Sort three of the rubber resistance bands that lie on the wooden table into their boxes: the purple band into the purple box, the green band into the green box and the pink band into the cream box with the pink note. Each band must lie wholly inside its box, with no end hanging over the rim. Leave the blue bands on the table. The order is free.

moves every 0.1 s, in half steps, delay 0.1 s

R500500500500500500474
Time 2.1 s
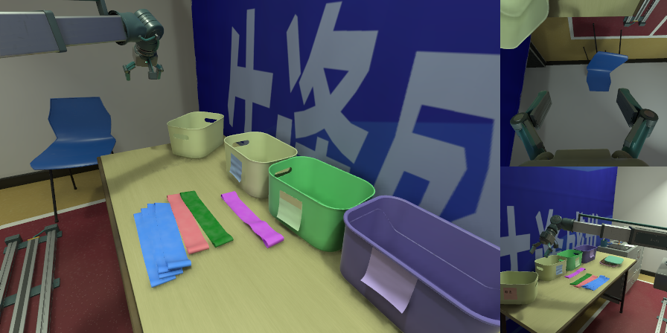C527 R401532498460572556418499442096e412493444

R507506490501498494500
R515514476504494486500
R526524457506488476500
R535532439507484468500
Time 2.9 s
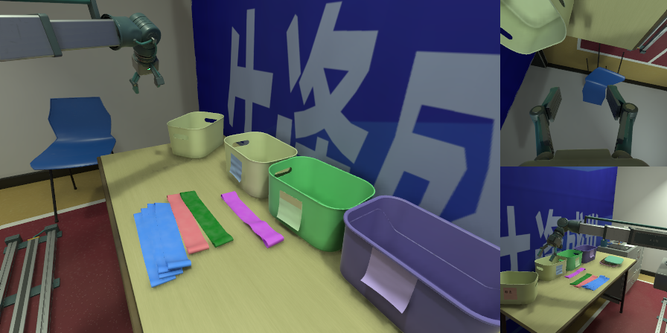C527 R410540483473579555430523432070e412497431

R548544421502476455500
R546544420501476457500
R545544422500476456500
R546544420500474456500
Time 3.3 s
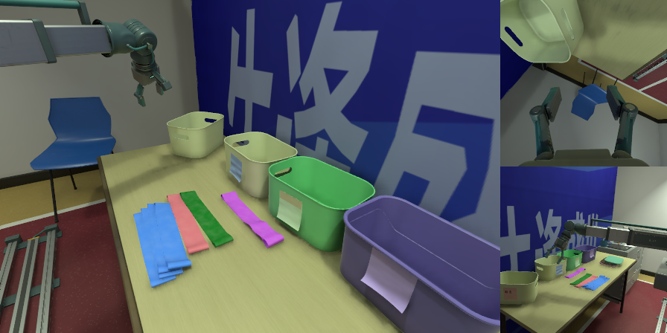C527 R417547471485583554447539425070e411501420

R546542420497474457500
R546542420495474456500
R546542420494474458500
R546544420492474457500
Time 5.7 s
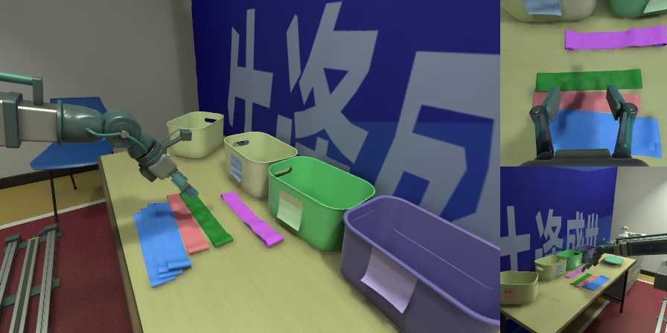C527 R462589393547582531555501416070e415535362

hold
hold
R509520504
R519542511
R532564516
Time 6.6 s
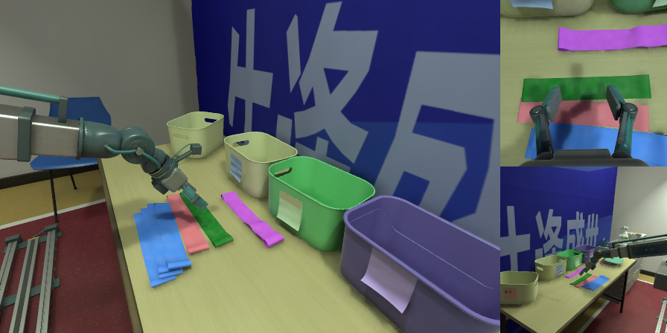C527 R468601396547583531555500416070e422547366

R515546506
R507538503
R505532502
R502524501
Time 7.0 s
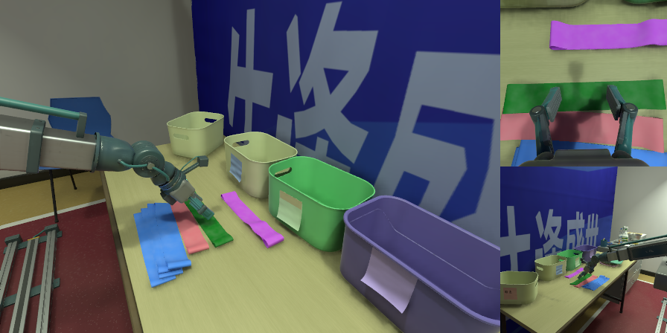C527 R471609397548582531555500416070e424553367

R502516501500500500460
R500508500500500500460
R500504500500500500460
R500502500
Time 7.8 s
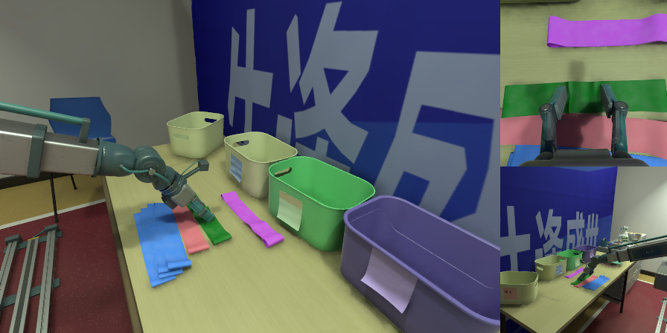C527 R471611397547582531555500416054e424554366

hold
hold
R501502498500500500490
R501502498500500500490
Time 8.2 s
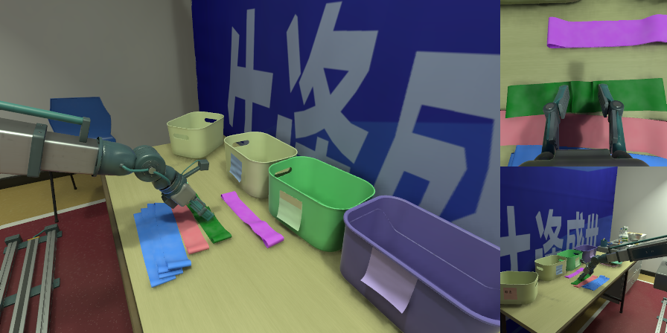C527 R471610397548582531554500416043e424554367

R501504498500500500490
R502504501500500500490
R502504501499500502490
R502504501499500502490
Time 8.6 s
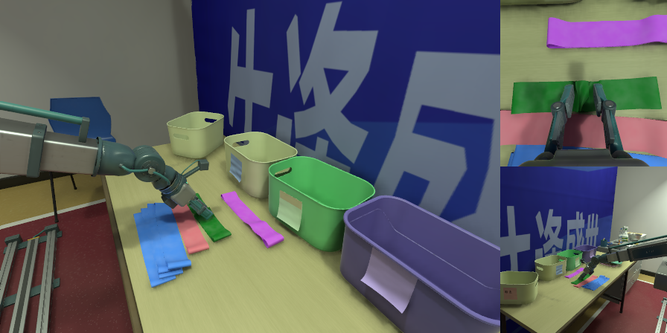C527 R471610397548582531554500416024e424554367

R502504501497500501490
R500504500500500500491
R499504502500500500493
R500504500500500500495
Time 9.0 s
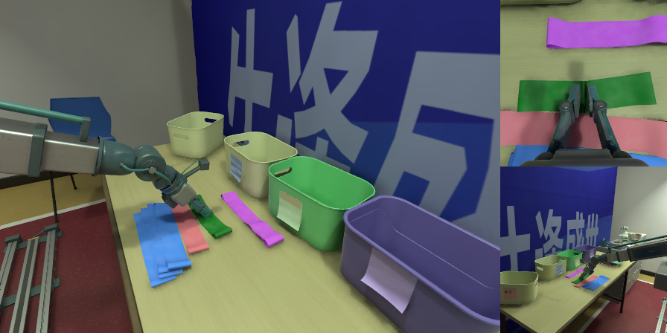C527 R471610397548582531554500416008e424554367

R500504500
hold
R500500500
R500482500
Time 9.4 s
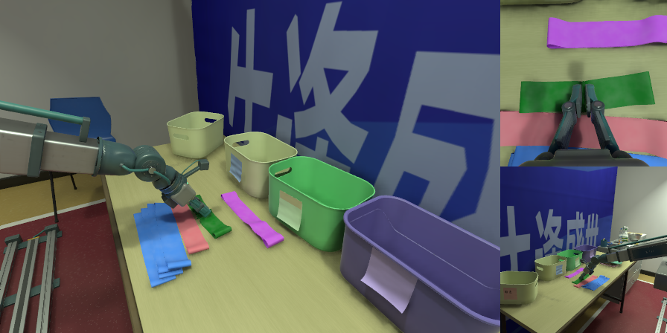C527 R471610397548582531554500416006e424554367

R500456500
R500422500
R500398500
R500382500
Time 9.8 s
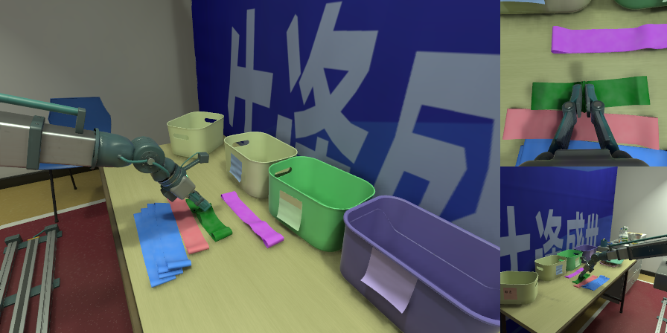C527 R471601397548583530554500416005e424546367

R500378500
R500376500
R500378500
R500388500
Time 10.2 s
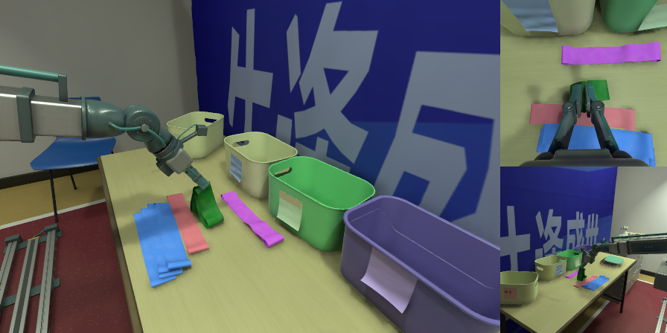C527 R471581397548583530554500416005e423530366

R500404500
R500436500
hold
hold
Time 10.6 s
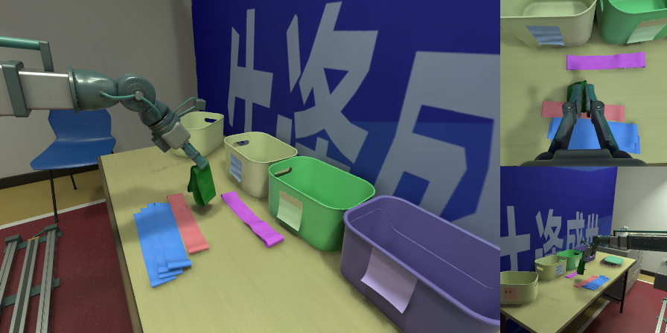C527 R471569397548582530554500416005e423520366

hold
hold
hold
hold
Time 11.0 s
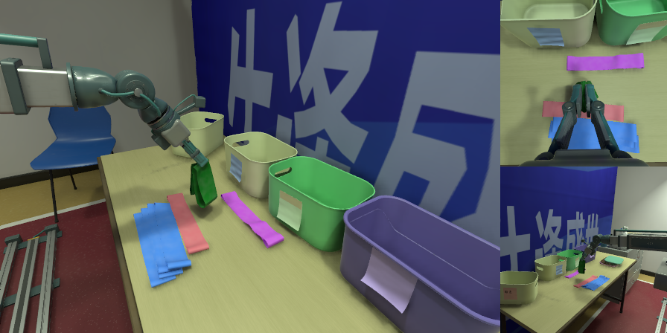C527 R471569397548582530554500416005e423519366

hold
hold
hold
hold
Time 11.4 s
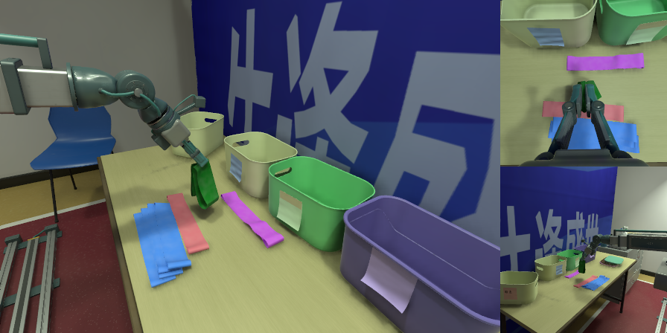C527 R471569397548582530554500416005e423519366

hold
hold
hold
hold
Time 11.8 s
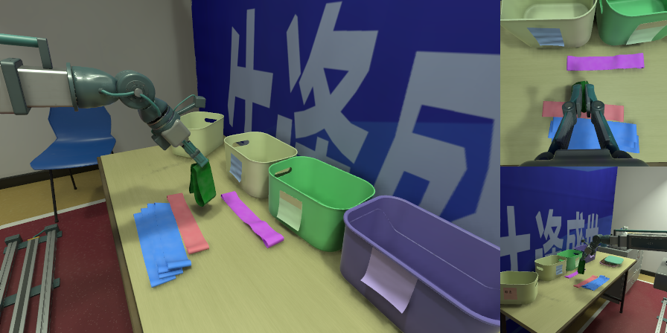C527 R471569397548582530554500416005e423519366

hold
hold
hold
hold
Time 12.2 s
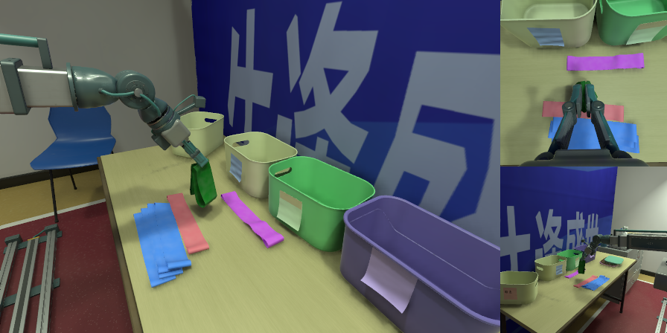C527 R471569397548582530554500416005e423519366

hold
hold
hold
hold
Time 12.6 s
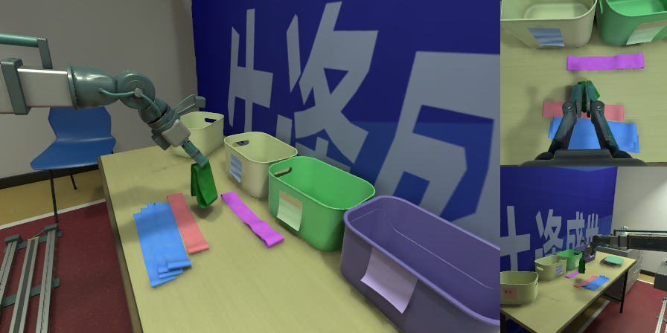C527 R471569397548582530554500416005e423519366

hold
hold
hold
hold
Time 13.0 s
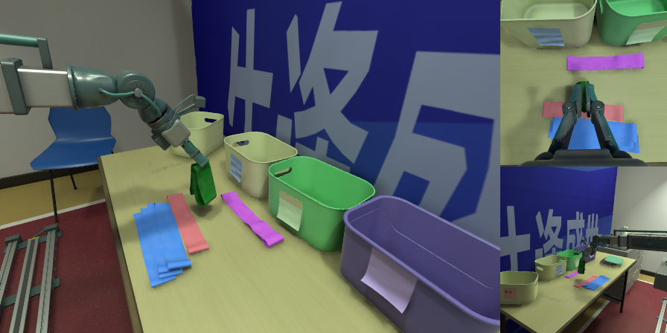C527 R471569397548582530554500416005e423519366

hold
hold
hold
hold
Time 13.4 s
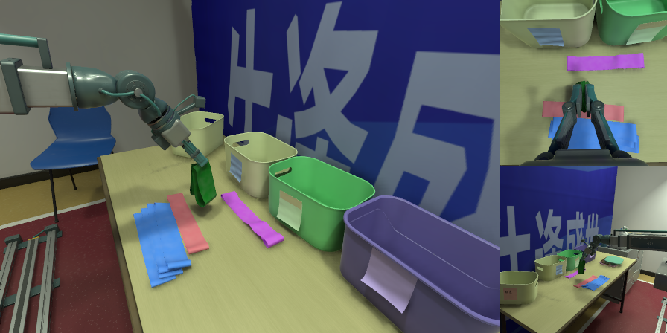C527 R471569397548582530554500416005e423519366

hold
hold
hold
hold
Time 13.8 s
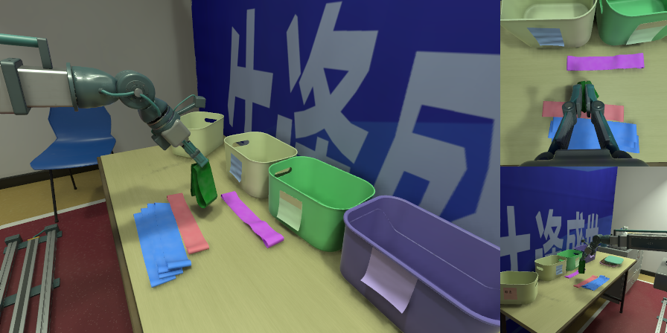C527 R471569397548582530554500416005e423519366

hold
hold
hold
hold
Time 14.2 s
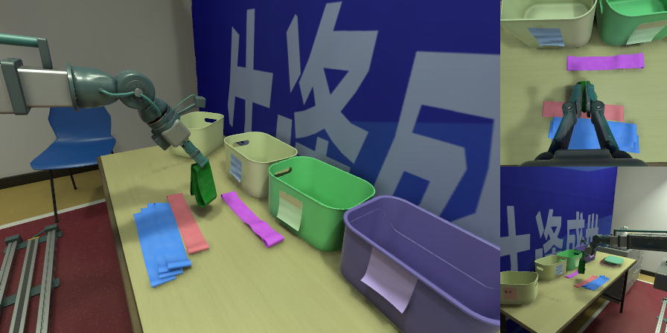C527 R471569397548582530554500416005e423519366

hold
hold
hold
hold
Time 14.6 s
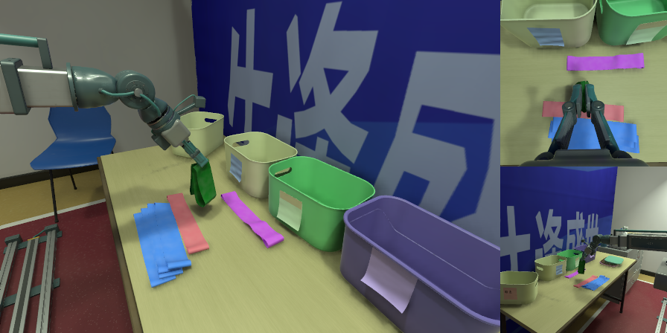C527 R471569397548582530554500416005e423519366

hold
hold
hold
hold
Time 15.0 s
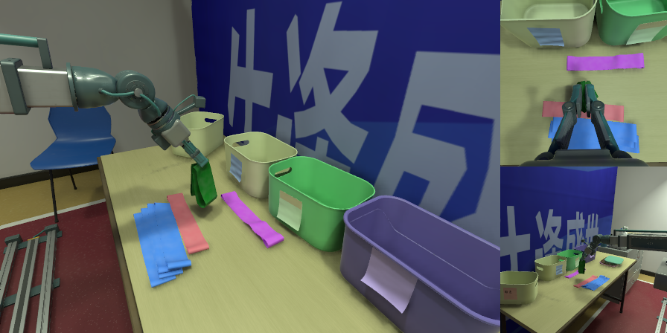C527 R471569397548582530554500416005e423519366

hold
hold
hold
hold
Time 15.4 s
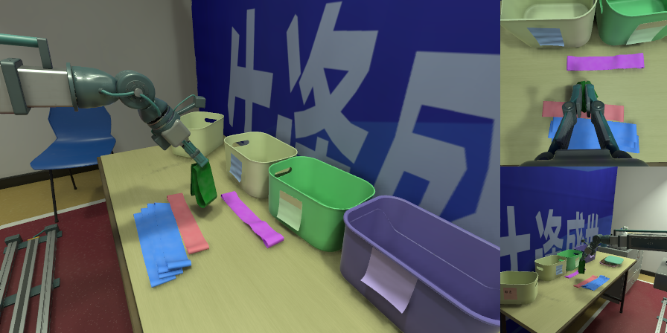C527 R471569397548582530554500416005e423519366

R518476499
R538452499
R565424500
R585408500503500499500
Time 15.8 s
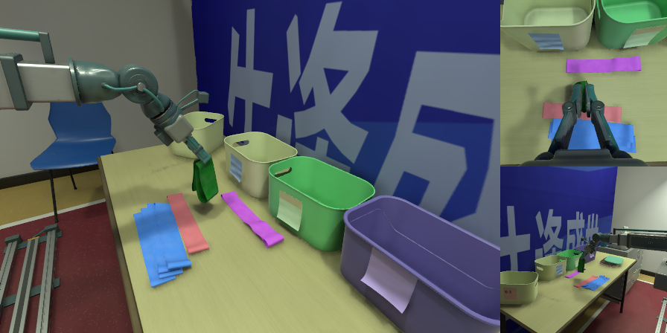C527 R475563397548582530554500416005e427515366

R601404498
R611404496502500496500
R619412498
R626422496502500496500
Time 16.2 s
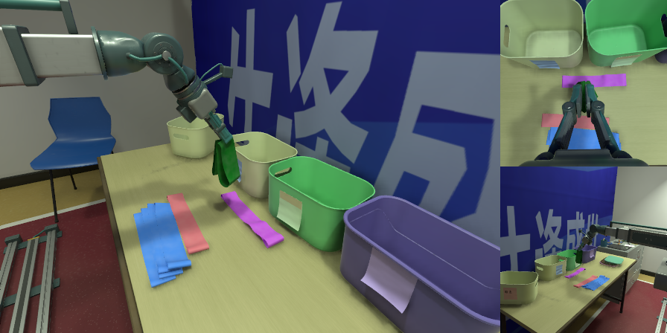C527 R492548397548582531554500416005e442503367

R634438498
R639450496
R644466495
R648478495
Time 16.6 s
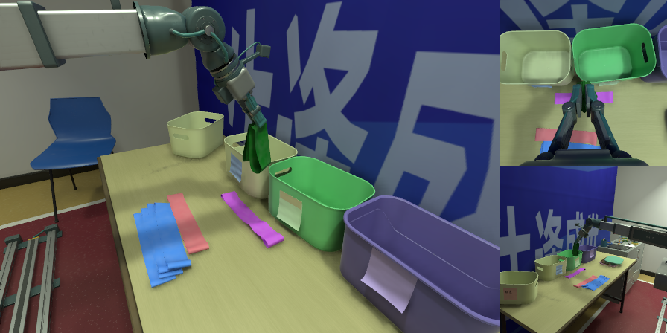C527 R513540396549581532554500416005e463495368

R648492497
R649506498
R645524498498500504500
R639542497494500508500
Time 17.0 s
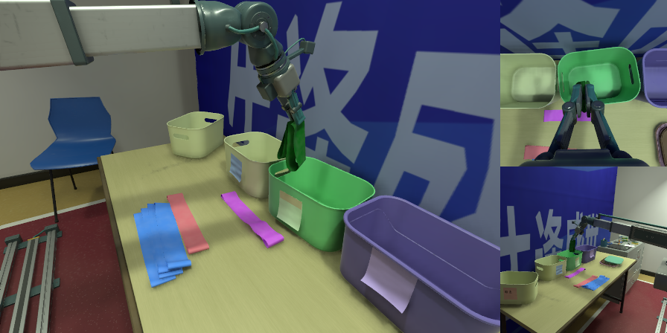C527 R537540396549581531554500416005e486495368

R609574500488500517500
R577604503484500526500
R546630505479500532500
R526640505478500534500
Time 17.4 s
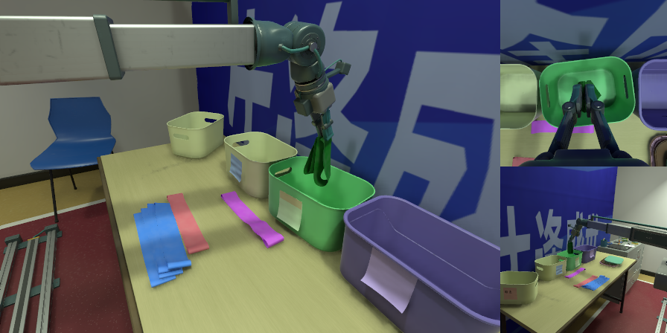C527 R551553396539589525554500416005e506504373

R515646506475500537500
R510644507475500537500
R508634506478500534500
R505620504481500529500
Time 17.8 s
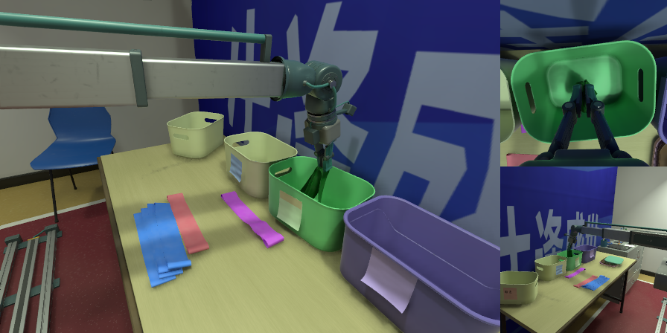C527 R554576397521597513554500416005e519520380

R502600501486500522500
R500584500488500519540
R500558500493500512540
R500536500497500507540
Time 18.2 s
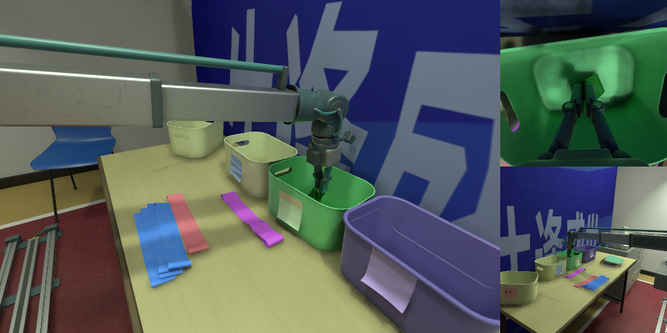C527 R554591397510599506554500416009e525531384

R500516500499500502540
R500506500500500500539
hold
hold
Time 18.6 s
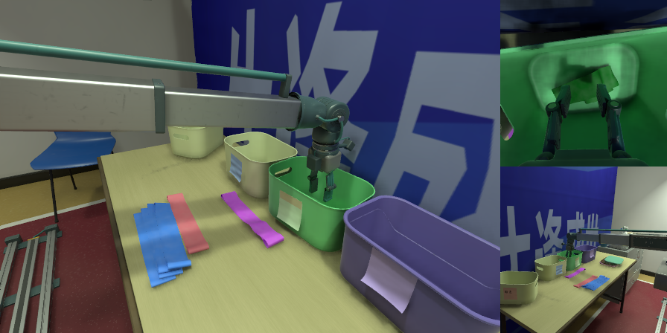C527 R554593397509599506554500416054e526533385

hold
hold
hold
hold
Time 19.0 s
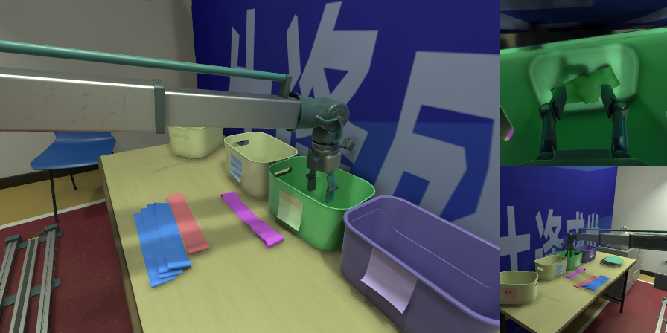C527 R554593397509599506554500416055e526533385

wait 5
R500468500502500495500
R500436500507500490500
R499394502512500483500
R497370501514500478515
R487358501518500473500
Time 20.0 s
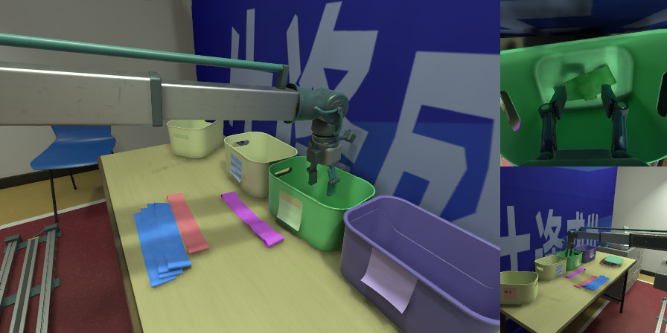C527 R554582397515598509554500416055e522522382

R470362500521500468500
R434396495524500465500
R399440491524500465500
R371482489521500468500
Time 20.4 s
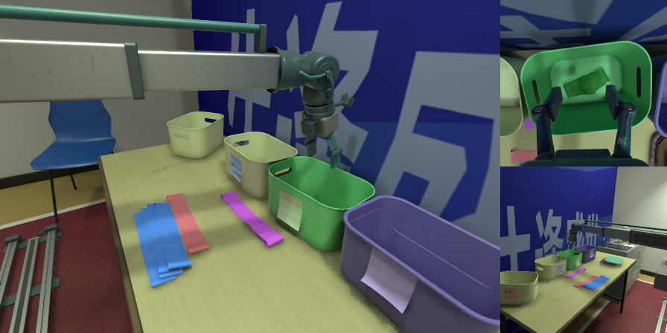C527 R548563397531593520554500416070e504509375

R357510488516500474500
R353530486510500482500
R356542485
R364562486505500493500
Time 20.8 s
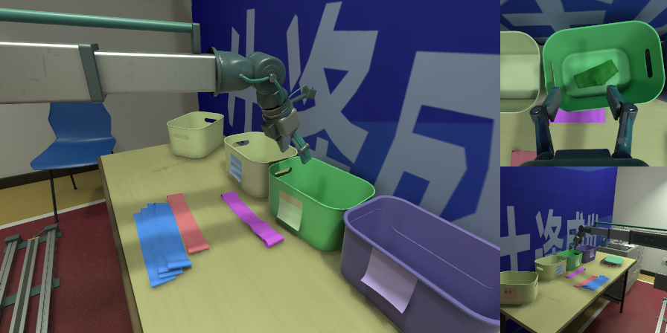C527 R526564395543586528554500416070e476515369

R372578488505500493500
R382594490506500492500
R394600488506500492500
R410594491505500493500
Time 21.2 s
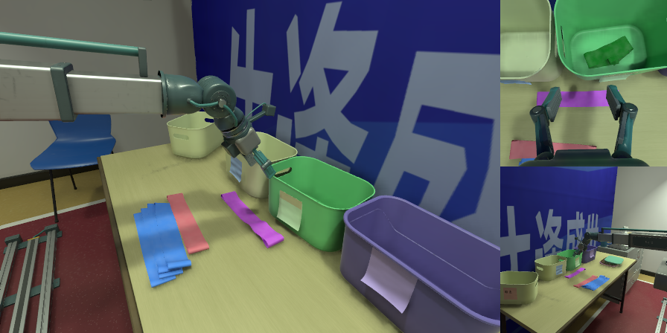C527 R506576393547583530554500416070e455527365

R429580493505500493500
R454554495
hold
R490510498
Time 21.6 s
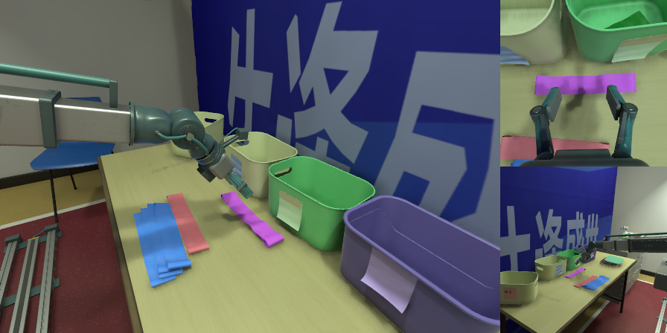C527 R496588392550581532554500416070e445537363

hold
hold
hold
R511520505
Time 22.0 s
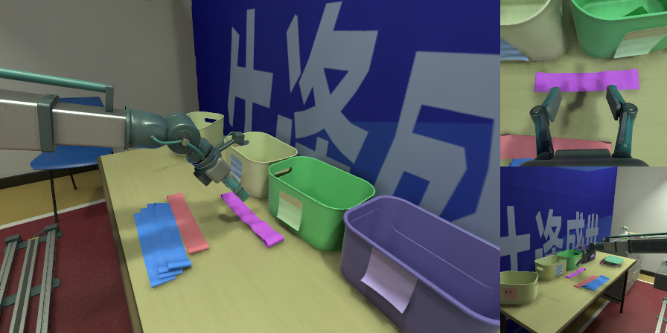C527 R495589392550581532554500416070e445537363

R523542512
R536564518
R543576521
R541576520500498500500
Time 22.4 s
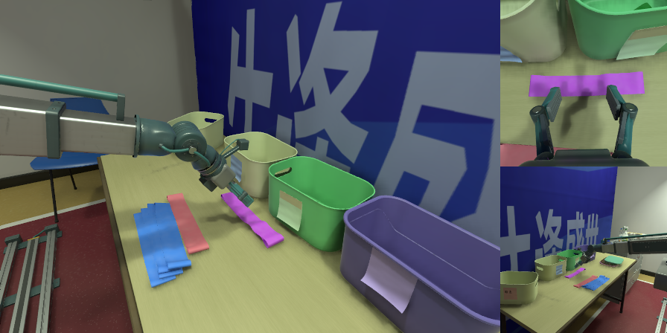C527 R499597394550581532554500416070e449544365

R537572516
R526560511
R516550507
R509540504
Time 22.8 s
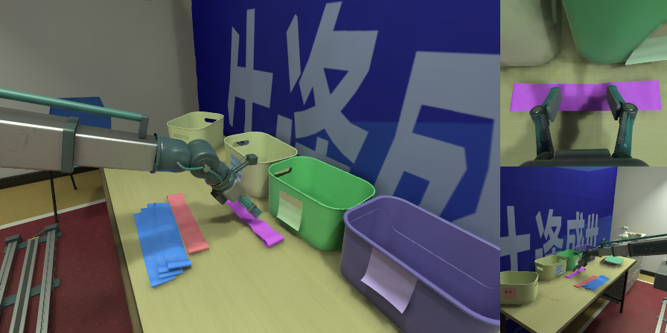C527 R504607396549581533555500416070e455553367

R505534502
R502524501
R502514501500500500460
R500506500500500500460
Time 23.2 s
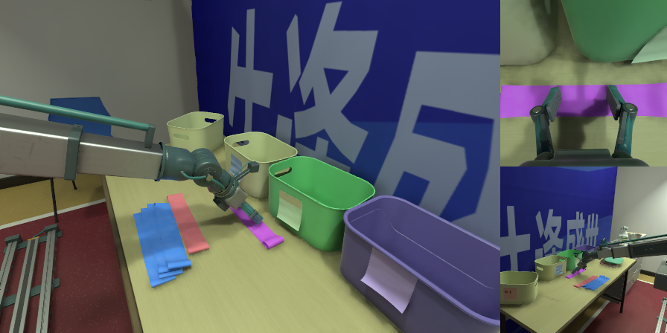C527 R505611397549581533555500416070e456557368

R500504500500500500460
R500504500500500500490
R502504501499500502490
R502506501499500502490
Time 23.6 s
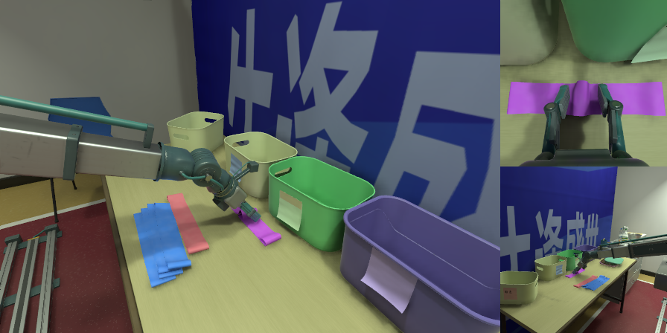C527 R505611397550580533555500416042e455557367

R502504501499500502490
R502504501500500500490
R502504501500500500490
R502504501500500500490
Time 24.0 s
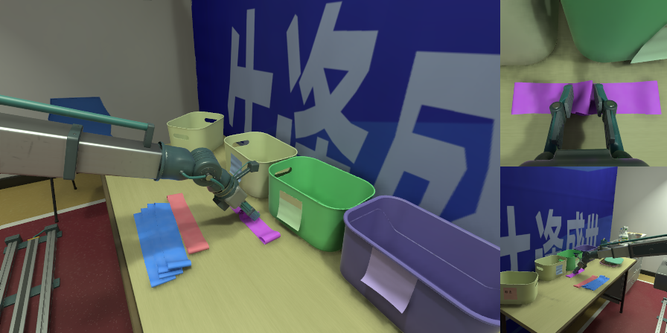C527 R505610397550580533555500416027e456556367

R500506500499500502490
R499506502499500502490
R499506502499500502491
R499506502498500499493
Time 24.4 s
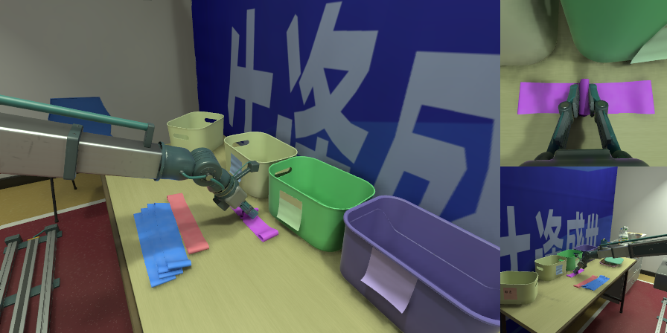C527 R505610397549581533555501416010e456556368

R502504501498500499495
hold
hold
hold
R500504500500500500490
